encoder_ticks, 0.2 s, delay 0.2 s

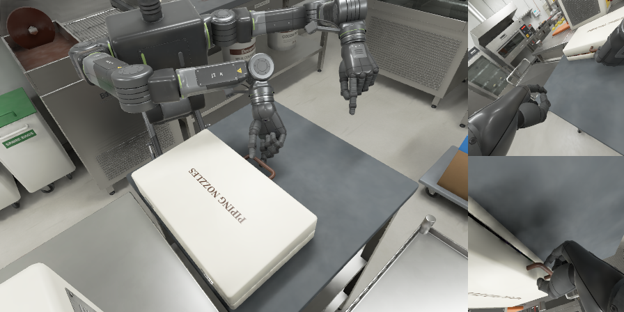R joints 106 -16 -94 68 56 -95 -43, 558 111 969, 76 -60 -24, 11 48 -87, 14, tips 15 27 124, 15 67 126, 6 43 75, -10 40 66, -21 39 60. L joints 90 79 -60 102 89 -67 6, 516 399 1022, 15 -4 -99, -94 30 -16, 0, tips 33 -78 94, 29 -110 121, 5 -41 64, -10 -38 59, -22 -37 54. Torso joints 208. Base. Camera 1027 -93 1508, -67 21 -72, 37 92 -8
3249,1864,982,2820,2681,969,1554,14,15,27,124,15,67,126,6,43,75,-10,40,66,-21,39,60,3078,2946,1361,3208,3057,1288,2112,0,33,-78,94,29,-110,121,5,-41,64,-10,-38,59,-22,-37,54,208,0,0,2048

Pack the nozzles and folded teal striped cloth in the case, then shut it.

3242,1858,973,2816,2675,971,1557,13,14,27,125,16,64,125,6,43,74,-10,40,67,-21,39,60,3077,2946,1361,3208,3057,1288,2112,0,33,-78,95,29,-110,121,5,-41,64,-10,-38,59,-21,-37,54,208,0,0,2048
